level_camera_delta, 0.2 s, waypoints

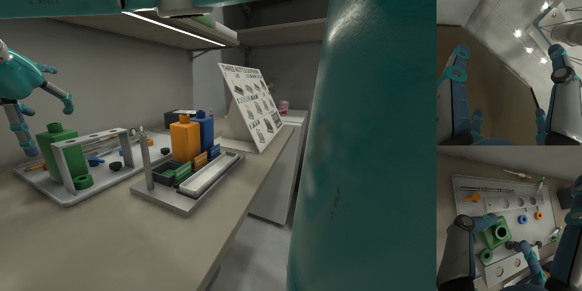R -343 58 357, -17 70 69, 97 -1 24, 49, tips 0 -31 123, 96 0 108, 0 31 123, -96 0 109. L -444 -58 -293, 0 100 0, 51 0 86, 126, tips 0 73 123, 73 0 123, 0 -73 123, -73 0 123. Base. Head -60 20. Camera 219, 0 35 94, 100 0 0

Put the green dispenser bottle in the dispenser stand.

R500507500500500500493t500505500i500500500m500494500r500500500 L500500500
